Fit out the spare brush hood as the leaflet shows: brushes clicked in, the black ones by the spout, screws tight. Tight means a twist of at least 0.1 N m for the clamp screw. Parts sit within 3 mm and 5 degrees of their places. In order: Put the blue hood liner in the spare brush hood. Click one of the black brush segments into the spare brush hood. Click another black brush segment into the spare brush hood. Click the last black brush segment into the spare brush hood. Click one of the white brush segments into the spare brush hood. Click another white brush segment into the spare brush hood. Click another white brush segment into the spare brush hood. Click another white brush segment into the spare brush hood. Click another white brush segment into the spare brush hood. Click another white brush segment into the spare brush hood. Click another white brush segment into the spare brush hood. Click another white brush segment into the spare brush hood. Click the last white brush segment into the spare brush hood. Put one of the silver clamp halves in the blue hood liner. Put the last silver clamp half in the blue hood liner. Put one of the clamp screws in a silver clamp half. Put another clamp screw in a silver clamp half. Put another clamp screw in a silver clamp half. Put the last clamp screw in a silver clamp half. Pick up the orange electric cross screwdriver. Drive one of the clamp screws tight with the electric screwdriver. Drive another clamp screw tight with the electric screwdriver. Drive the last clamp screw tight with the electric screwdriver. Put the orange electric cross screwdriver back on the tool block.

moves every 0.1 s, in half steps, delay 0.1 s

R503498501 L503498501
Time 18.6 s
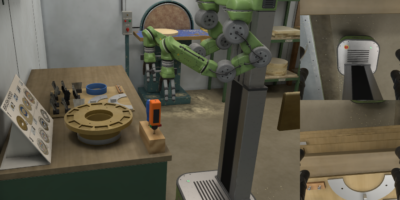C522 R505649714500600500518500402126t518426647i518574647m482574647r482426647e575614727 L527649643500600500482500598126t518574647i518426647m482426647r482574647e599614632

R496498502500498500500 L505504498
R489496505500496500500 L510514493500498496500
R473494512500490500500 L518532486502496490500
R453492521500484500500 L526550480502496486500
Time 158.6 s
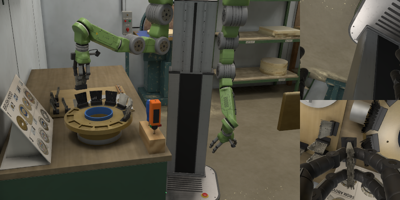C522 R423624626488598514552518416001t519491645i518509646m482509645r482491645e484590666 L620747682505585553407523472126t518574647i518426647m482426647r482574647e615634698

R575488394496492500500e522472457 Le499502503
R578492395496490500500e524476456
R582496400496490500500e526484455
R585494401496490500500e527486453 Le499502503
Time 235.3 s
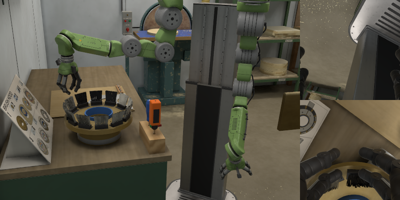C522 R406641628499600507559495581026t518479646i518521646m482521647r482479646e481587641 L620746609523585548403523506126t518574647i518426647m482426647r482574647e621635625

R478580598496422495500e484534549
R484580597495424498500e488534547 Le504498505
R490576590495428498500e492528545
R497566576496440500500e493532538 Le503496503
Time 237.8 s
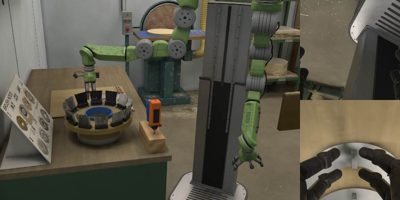C522 R422668682500600501475499597026t518479646i518521646m482521647r482479646e499598679 L642747630523584548403523506126t518574647i518426647m482426647r482574647e644635647

hold
hold
hold
hold
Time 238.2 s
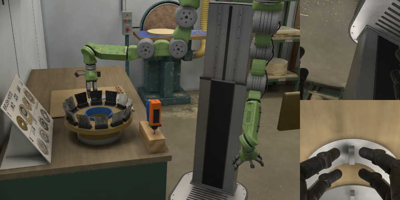C522 R423667683500600500475500597026t518479646i518521646m482521647r482479646e500598679 L642747631523585548403523506126t518574647i518426647m482426647r482574647e644635648

R502498499
R503496503
R504496505
R504496505
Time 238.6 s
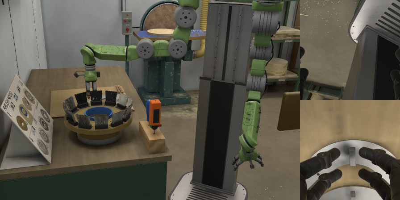C522 R423667683500600500475500597026t518479646i518521646m482521647r482479646e500598679 L642747630523585548403523506126t518574647i518426647m482426647r482574647e644635648

hold
R503498501
hold
hold
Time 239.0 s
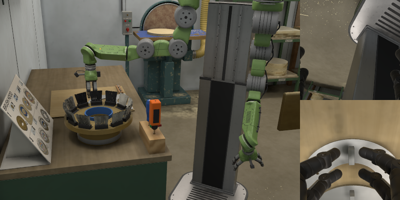C522 R423667683500600500475500597026t518479646i518521646m482521647r482479646e500598679 L642747630523585548403523506126t518574647i518426647m482426647r482574647e644635648

hold
hold
R504496505
hold
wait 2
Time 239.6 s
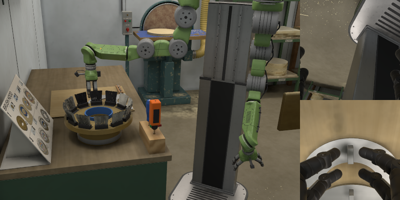C522 R423667684500600500475500597026t518479646i518521646m482521647r482479646e500598680 L642747630523585548403523506126t518574647i518426647m482426647r482574647e644635648

R501514502
R499530503499502498500
R499542503
R501544502
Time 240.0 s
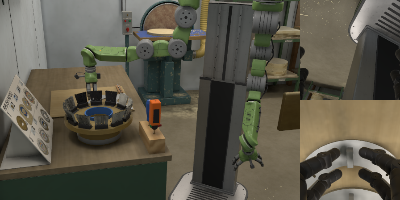C522 R423671684501600500475500597026t518479646i518521646m482521647r482479646e499599680 L642747630523585548403523506126t518574647i518426647m482426647r482574647e644635648

R503536501
R502518499
R502504499
R504500500
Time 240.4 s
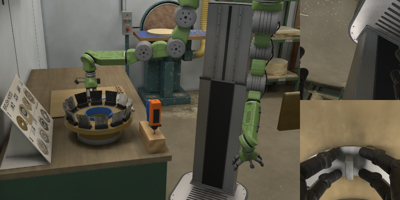C522 R422678684501600500475500597026t518479646i518521646m482521647r482479646e498602680 L642747630523585548403523506126t518574647i518426647m482426647r482574647e644635648

hold
hold
Rt500502500i500498500m500497500r500502500
Rt500504500i500495500m500495500r500505500
Rm500495500
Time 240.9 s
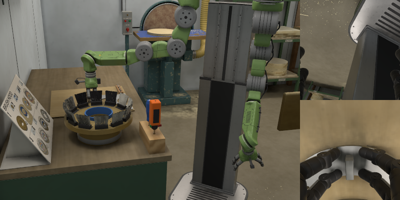C522 R423678684501600500475500597024t518480646i518520646m482520647r482480646e498602680 L642747630523585548403523506126t518574647i518426647m482426647r482574647e644635648

Rt500504500i500495500m500495500r500505500
Rt500504500i500495500m500495500r500505500
Rt500504500i500495500m500495500r500505500
Rt500504500i500495500m500495500r500505500
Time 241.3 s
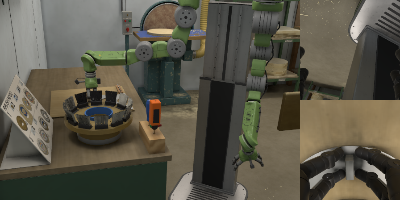C522 R423678684501600500475500597013t518485646i518514647m482514647r482486647e498602680 L642747630523585548403523506126t518574647i518426647m482426647r482574647e644635648

Rt500504500i500495500m500495500r500501500
Rt500504500i500495500m500500499
Rt500504500i500495500m500500499r500500499
Rt500504500i500495500
